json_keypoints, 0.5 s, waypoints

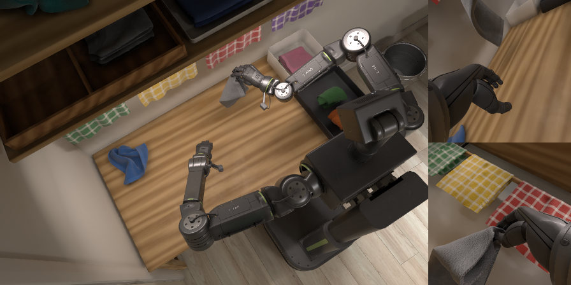R 572 101 1144, 72 37 -59, 52 27 81, 0, tips 13 40 101, 18 52 107, 3 50 106, -11 42 103, -23 43 92. L 431 332 931, 6 -4 -100, -82 57 -7, 42, tips 12 -12 104, 18 -67 105, 3 -67 105, -10 -67 102, -23 -69 92. Base. Camera -59 452 2288, 36 -11 -93, -52 -85 -10
{"right": {"points": [486.0, 56.5, 1214.9, 567.0, 98.0, 1136.0, 577.5, 103.4, 1152.2], "thumb": [12.8, 39.8, 101.1], "index": [18.3, 52.4, 106.9], "middle": [3.2, 50.2, 106.1], "ring": [-10.7, 41.6, 102.5], "little": [-23.2, 42.9, 91.8]}, "left": {"points": [424.3, 337.2, 1051.0, 405.6, 350.0, 929.2, 456.4, 314.2, 933.5], "thumb": [12.3, -12.0, 104.4], "index": [17.8, -66.8, 105.5], "middle": [3.4, -67.1, 105.2], "ring": [-10.4, -67.2, 102.3], "little": [-23.0, -69.0, 91.6]}, "base": [0.0, 0.0, 0.000]}

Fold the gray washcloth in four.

{"right": {"points": [486.2, 57.6, 1218.9, 567.9, 100.4, 1141.4, 578.1, 105.8, 1157.8], "thumb": [16.7, 61.9, 87.9], "index": [16.5, 28.2, 96.5], "middle": [4.3, 38.4, 100.5], "ring": [-10.6, 42.3, 102.5], "little": [-23.1, 42.9, 91.8]}, "left": {"points": [424.4, 337.0, 1050.9, 405.6, 349.8, 929.1, 456.5, 314.1, 933.4], "thumb": [12.4, -11.7, 104.5], "index": [17.8, -66.9, 105.7], "middle": [3.3, -67.2, 105.1], "ring": [-10.5, -67.7, 102.3], "little": [-23.1, -69.0, 91.4]}}
